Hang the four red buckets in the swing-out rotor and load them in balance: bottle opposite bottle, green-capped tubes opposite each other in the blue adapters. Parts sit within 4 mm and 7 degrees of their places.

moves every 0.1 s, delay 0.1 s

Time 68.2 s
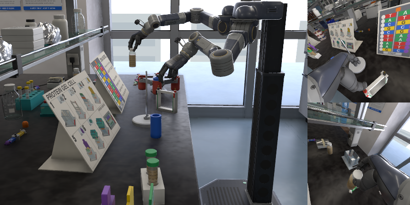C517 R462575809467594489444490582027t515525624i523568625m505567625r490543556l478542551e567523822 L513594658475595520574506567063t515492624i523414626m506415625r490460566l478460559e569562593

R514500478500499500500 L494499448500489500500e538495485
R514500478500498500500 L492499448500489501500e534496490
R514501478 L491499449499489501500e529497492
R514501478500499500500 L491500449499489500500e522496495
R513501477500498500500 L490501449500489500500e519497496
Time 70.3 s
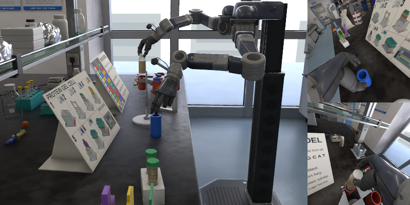C517 R478580780468594487439490578027t515526624i523568625m505568625r490543556l478542551e565525822 L499609585468595501521506598063t515492624i523414626m506415625r490460566l478460559e596564586

hold
R501499501
hold
hold
R501503500499500499500 L501504500t500494500i500504500m500505500
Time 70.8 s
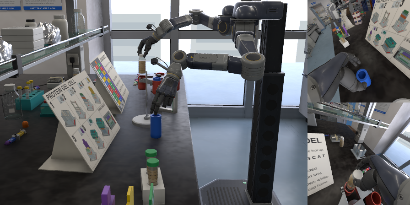C517 R478581780468594487439489578027t514526624i523568625m505568625r490543556l478542551e566525822 L498608585468595501521506598063t515492624i523414626m506415625r490460566l478460559e596564586

R501509500499500498500 L501509500
R501511500 L502513500t500494500i500504500m500505500
R501511500 L501513500t500495500i500505500m500505500
R501514500 L501511501m500505500
R501517501 L501507501t500496500i500505500m500505500
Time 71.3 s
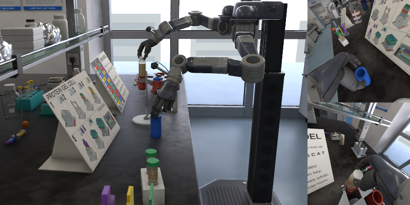C517 R478585780470594487439491578027t514526624i523568625m505568625r490543556l478542551e565528822 L499614585468595501521506598051t515486624i523419626m506421625r490460566l478460559e596567587

R501522501e496510498 L501503500t500497500i500505500m500505500
R501525500 Lt500496500i500505500m501505500e499498499
R501524500 Li500506500m501500500
R502522500 Lt499500500i500501500m500501500
R502518501 Lt501483497i499508498m499508497r500500499l500500499
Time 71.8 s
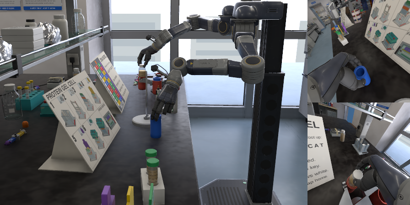C517 R478598780470594487438491578027t514526624i523568625m505568625r490543556l478542551e563534821 L498616585468595501521506598042t515483624i523426626m507426626r490460566l478460559e596568587

R501513501t504532488i498484495m500482493 Lt503467491i499516496m499517495r500500497l500500497
R501507500t501512497i499494498m500494498 L502498501t505456483i498522493m499521491l501500497
R501503500t500499500i500501500m500501500 L501495501m500520492r500500497
Rt500498500i500502500m500502500 L501486500500501501500t504459485i497522494m500521493r500500497l501499498
Rt500498500i500503500m500503500 L501476501500503501500t503467490i498518496m500517495l501499498
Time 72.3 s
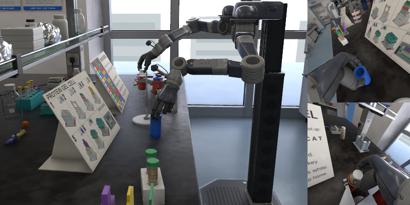C517 R478605780469594487439491578030t514524624i523568625m505568626r490543556l478542551e563539821 L499615585468595501521506598037t515480624i524427625m505428625r490460563l479460556e596568587

R502498501t500497500i500504500m500504500 L502464503500505500500t503468490i498517496m500516495r500500497l500500498e501481492
R502496501t500491500i500509500m501508500r500500503l500498504 L503455507500508500500t504464487i498519495m500518494r500500497l500500498e502474490
R501493501t501494500i500507500m501506500r500499504l500499503 L504450513500510500500t504459485i497521494m500520493l500500498e504475491
R502491501t501497500i501503500m501503500r500498507l501498506 L506450521500511500500t505456482i497523493m500522491r500499498l500499498e501478494
R503489503500501500500t501492500i501508500m501508500r500499504l501499503 L507455530500512500500r500499498l500499498e499480495
